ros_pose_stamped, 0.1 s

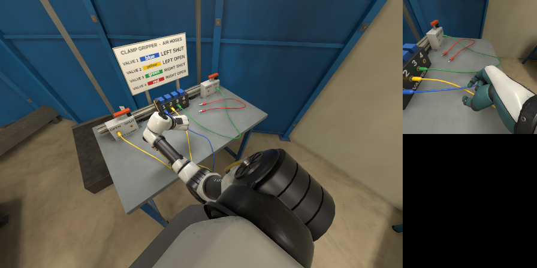R 513 -402 117, 47 -23 -85, -45 -90 0, 14, tips 15 26 124, 15 67 125, 6 44 74, -10 40 66, -22 39 59. Base. Head -48 49. Camera 45 -62 688, 44 -49 -76, -74 -67 0
pose: {position: {x: 0.5127, y: -0.4018, z: 0.1174}, orientation: {x: 0.936, y: -0.220, z: 0.267, w: 0.063}}
gripper: {position: 0.0138}
thumb: {thumb_x: 0.0149, thumb_y: 0.0264, thumb_z: 0.1242}
index: {index_x: 0.0154, index_y: 0.0667, index_z: 0.1252}
middle: {middle_x: 0.0065, middle_y: 0.0437, middle_z: 0.0743}
ring: {ring_x: -0.0101, ring_y: 0.0400, ring_z: 0.0656}
little: {little_x: -0.0217, little_y: 0.0388, little_z: 0.0593}
base: {forward: 0.0000, left: 0.0000, turn_left: 0.000}
head: {pan: -0.839, tilt: 0.856}

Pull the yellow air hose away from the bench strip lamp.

pose: {position: {x: 0.5236, y: -0.4071, z: 0.1137}, orientation: {x: 0.940, y: -0.196, z: 0.274, w: 0.054}}
gripper: {position: 0.0123}
thumb: {thumb_x: 0.0149, thumb_y: 0.0284, thumb_z: 0.1242}
index: {index_x: 0.0153, index_y: 0.0664, index_z: 0.1251}
middle: {middle_x: 0.0064, middle_y: 0.0438, middle_z: 0.0745}
ring: {ring_x: -0.0101, ring_y: 0.0401, ring_z: 0.0657}
little: {little_x: -0.0209, little_y: 0.0394, little_z: 0.0595}
base: {forward: 0.0000, left: 0.0001, turn_left: 0.000}
